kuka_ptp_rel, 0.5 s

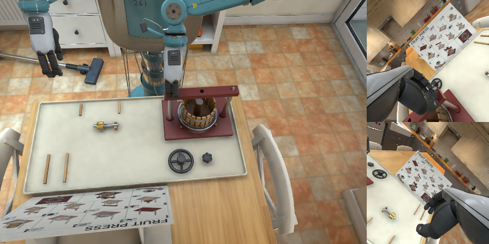R joints 103 69 -75 131 75 -88 61, 423 -269 289, 0 0 -100, 100 0 0, 39, tips 15 20 124, 22 74 126, 4 73 125. L joints 116 20 -108 115 66 -75 99, 462 37 208, 0 0 -100, -100 1 0, 26, tips 16 -25 124, 21 -66 125, 4 -66 125. Torso joints 377. Base. Camera 932 -12 860, -47 10 -88, 10 99 6

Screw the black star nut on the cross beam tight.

R: PTP_REL {A1 0.09, A2 -0.06, A3 0.04, A4 0.03, A5 0.07, A6 -0.11, A7 0.06}
R: GRIP(39.1)
L: PTP_REL {A1 -3.72, A2 11.50, A3 1.24, A4 -5.67, A5 21.74, A6 27.98, A7 -70.12}
L: GRIP(11.1)
L: SET_middle({middle_x -0.3, middle_y 1.2, middle_z -0.3})
